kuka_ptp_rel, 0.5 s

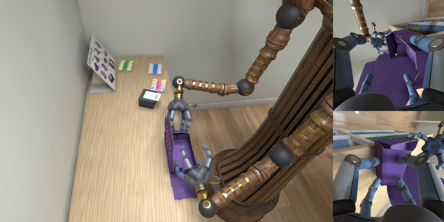R joints -15 6 27 91 46 -97 -53, 602 -114 92, 11 74 -66, 65 45 61, 74, tips 0 -47 179, 47 -1 178, 0 47 179, -47 0 179. L joints -1 11 23 67 75 -107 -71, 580 108 125, 2 -99 -11, -56 8 -83, 155, tips 0 87 179, 87 0 179, 0 -87 179, -87 0 179. Torso joints 561. Base. Camera 846 663 1107, -14 -67 -73, -99 16 5

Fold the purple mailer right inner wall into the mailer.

R: PTP_REL {A1 -3.14, A2 0.26, A3 -3.41, A4 2.31, A5 -6.77, A6 1.75, A7 6.83}
R: GRIP(74.7)
R: SET_index({index_x 1.5, index_y 0.6, index_z -0.3})
R: SET_ring({ring_x -1.0, ring_y 0.0, ring_z -0.1})
L: GRIP(153.7)
